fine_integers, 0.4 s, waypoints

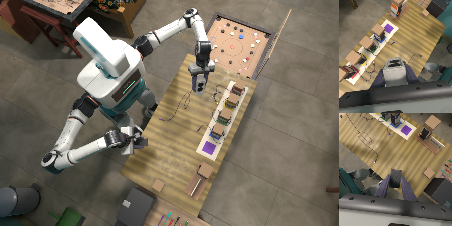R 389 -179 239, 13 28 -95, 68 -72 -12, 37. L 434 257 240, 18 -33 -92, -56 -81 18, 49. Base. Camera 719 -214 1416, -26 20 -95, 77 64 -7
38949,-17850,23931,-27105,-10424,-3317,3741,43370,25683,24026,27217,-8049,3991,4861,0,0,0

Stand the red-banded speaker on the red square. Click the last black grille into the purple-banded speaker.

38844,-10639,31199,-24744,-12984,-4457,2789,41930,21574,28990,24665,-11195,5220,3845,-3,6,0
